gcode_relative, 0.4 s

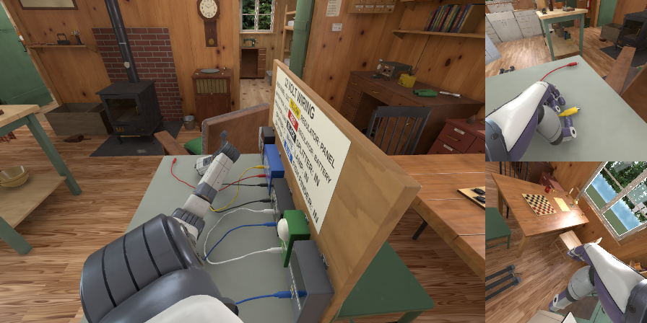R 429 -488 497, 0 0 -100, 100 0 0, 96, tips 15 -12 123, 21 106 124, 4 106 125, -13 107 122, -28 104 102. L 358 795 8, 26 44 -86, 86 -51 0, 15, tips 18 -26 106, 17 -69 107, 6 -44 74, -10 -40 66, -21 -39 60. Base. Head 58 35. Camera 97 75 579, 43 69 -57, 85 -53 0

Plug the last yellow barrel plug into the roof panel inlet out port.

T2 G91 G1 X0.9 Y2.9 Z-12.6 A0.0 B0.0 C0.0 S15.6
